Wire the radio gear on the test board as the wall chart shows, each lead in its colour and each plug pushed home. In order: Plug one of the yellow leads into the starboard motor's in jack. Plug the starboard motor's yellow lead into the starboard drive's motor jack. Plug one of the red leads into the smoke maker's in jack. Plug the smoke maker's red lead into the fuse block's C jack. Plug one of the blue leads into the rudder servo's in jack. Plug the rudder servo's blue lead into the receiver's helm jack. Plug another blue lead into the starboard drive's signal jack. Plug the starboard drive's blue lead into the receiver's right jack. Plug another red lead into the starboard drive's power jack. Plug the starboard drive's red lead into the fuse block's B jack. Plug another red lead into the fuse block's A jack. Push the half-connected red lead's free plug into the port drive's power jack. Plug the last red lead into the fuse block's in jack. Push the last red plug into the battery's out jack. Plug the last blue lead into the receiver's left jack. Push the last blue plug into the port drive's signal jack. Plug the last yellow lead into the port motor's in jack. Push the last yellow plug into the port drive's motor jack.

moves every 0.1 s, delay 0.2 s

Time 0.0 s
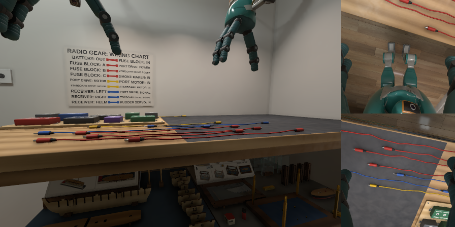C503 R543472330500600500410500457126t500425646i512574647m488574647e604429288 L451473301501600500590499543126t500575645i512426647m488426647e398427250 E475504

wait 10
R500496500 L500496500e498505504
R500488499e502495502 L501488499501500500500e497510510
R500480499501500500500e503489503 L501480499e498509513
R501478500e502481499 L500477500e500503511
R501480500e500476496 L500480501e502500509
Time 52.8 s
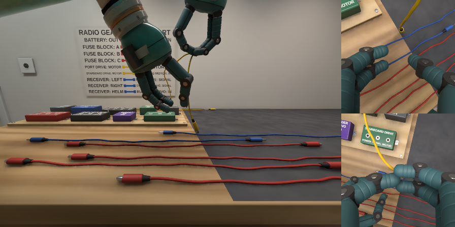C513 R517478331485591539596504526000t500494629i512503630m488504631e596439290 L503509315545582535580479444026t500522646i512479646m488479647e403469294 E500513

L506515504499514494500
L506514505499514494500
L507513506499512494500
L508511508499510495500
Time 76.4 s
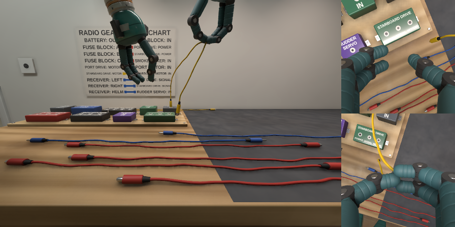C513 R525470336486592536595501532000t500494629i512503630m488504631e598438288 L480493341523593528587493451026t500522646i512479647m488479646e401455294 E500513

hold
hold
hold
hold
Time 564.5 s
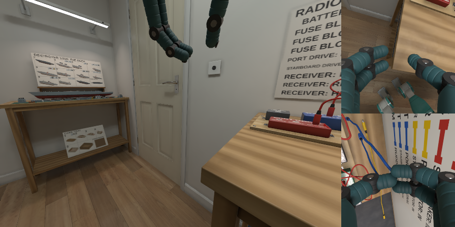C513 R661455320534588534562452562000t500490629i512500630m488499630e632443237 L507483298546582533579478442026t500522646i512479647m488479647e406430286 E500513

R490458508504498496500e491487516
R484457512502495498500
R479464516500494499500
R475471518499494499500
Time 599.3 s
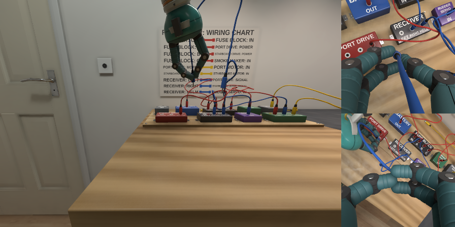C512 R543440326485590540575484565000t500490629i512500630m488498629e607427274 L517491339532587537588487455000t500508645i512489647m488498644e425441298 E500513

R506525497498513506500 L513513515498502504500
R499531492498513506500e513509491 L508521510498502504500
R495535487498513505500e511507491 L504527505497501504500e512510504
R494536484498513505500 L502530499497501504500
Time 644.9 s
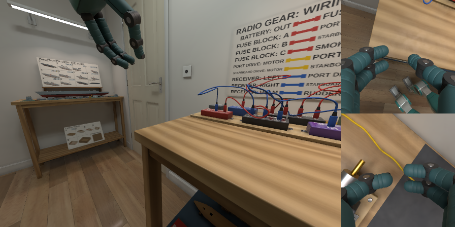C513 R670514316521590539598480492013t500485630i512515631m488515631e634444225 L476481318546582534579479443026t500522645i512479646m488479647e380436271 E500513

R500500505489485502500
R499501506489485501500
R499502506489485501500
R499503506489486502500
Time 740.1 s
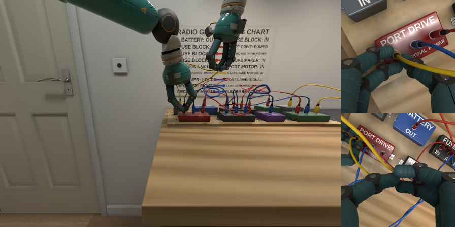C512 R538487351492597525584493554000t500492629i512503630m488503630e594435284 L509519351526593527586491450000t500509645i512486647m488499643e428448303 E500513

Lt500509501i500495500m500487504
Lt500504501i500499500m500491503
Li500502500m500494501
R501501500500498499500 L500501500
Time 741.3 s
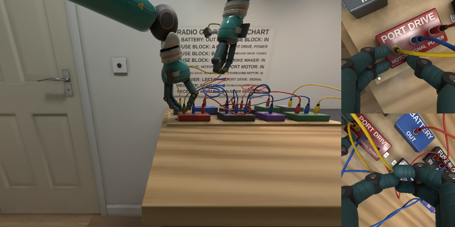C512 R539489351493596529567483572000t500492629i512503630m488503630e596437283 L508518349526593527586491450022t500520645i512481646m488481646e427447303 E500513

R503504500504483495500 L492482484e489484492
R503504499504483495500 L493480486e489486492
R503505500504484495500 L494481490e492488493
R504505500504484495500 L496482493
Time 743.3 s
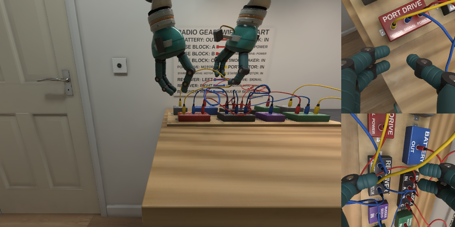C512 R544494349487590541488458590050t500466631i512533632m488533632e607441276 L502502339526593527586490450022t500520645i512481646m488481646e418436297 E500513

R502486493
R502483495
R501480497
R500484498
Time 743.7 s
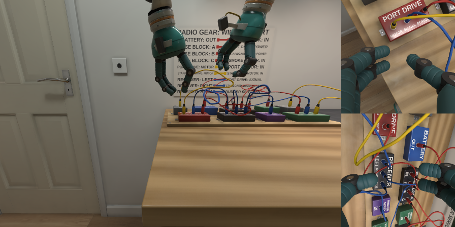C512 R545488346487590541488458590050t500466631i512533632m488533632e608440274 L502502339526593527586490450022t500520645i512481646m488481646e418436297 E500513

hold
R500499500
hold
hold
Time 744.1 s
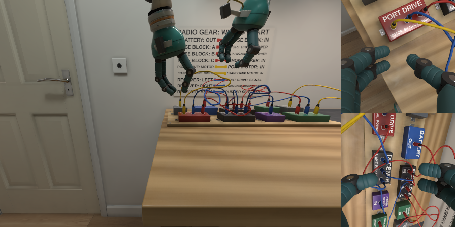C512 R545483345487590541488458590050t500466631i512533632m488533632e608438273 L502502339526593527586490450022t500520645i512481646m488481646e418436297 E500513

hold
R506497483t500496505i500505507m500505507 L500482496t500509500i500491500m500491500
R512495466t500496506e518496476 L499464492t500517500i500483500m500482500
R517492460e522496469 L496460485t500517500i500482500m500482500
R519492461 L491467481i500488500
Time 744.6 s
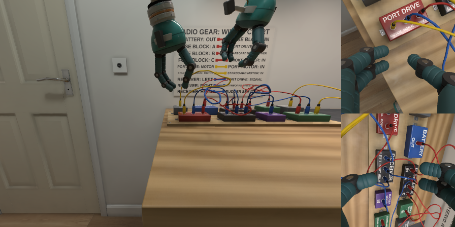C512 R547482340487590541488458590055t500464634i512536635m488536635e610438271 L502497338527593527586490450030t500524646i512477646m488478646e418435296 E500513

R520491463 L485474477m500494500
R520492463 L481480473t500502500
R519492465 L478483469
R517492468t500499500 L476486467500500501500e474489479
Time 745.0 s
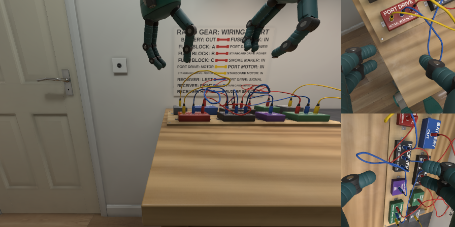C512 R555479323487590541488457590059t500462638i512538639m488538639e619438256 L497483329527592527586490450058t500538646i512463646m488463646e412428291 E500513

R513494476 L475487467e474490477
R509496484 L477488469
R505499492 L485493481
hold
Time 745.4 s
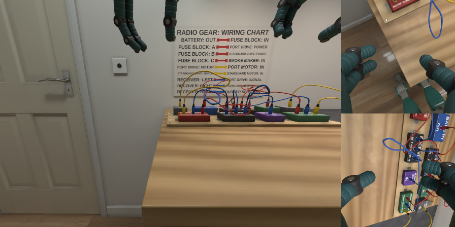C512 R564476311485590541486457589060t500461638i512538639m488538639e631440246 L490477314526592528587491452059t500539646i512462646m488462646e404423279 E500513

hold
L501500501
hold
hold
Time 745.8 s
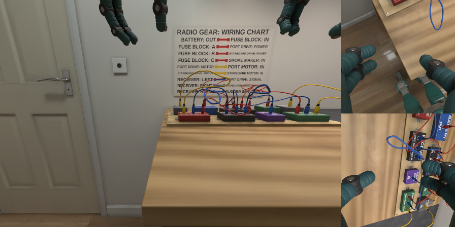C512 R562476309487590541488458590060t500461638i512538639m488538639e627441241 L484475312526593527586491450059t500539646i512462646m488462646e396423279 E500513

hold
R500500500500501500500
hold
hold
hold
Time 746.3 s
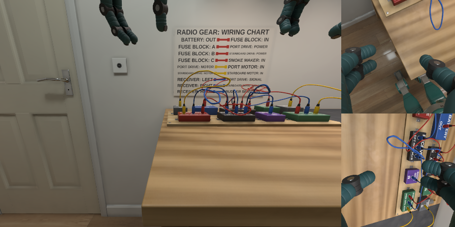C512 R562476309487590540489458590060t500461638i512538639m488538639e626441242 L484475312526593527586491450059t500539646i512462646m488462646e396423279 E500513

hold
hold
hold
hold
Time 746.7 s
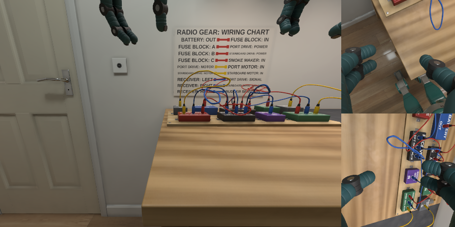C512 R562476309487590541489458590060t500461638i512538639m488538639e626441242 L484475312526593527586491450059t500539646i512462646m488462646e396423279 E500513

hold
hold
hold
hold
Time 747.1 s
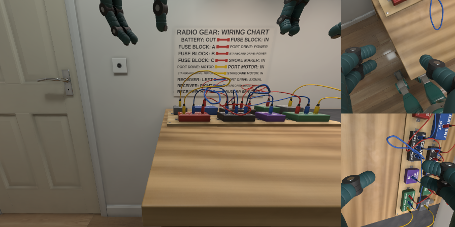C512 R562476309487590541489458590060t500461638i512538639m488538639e626441242 L484475312526593527586491450059t500539646i512462646m488462646e396423279 E500513

done
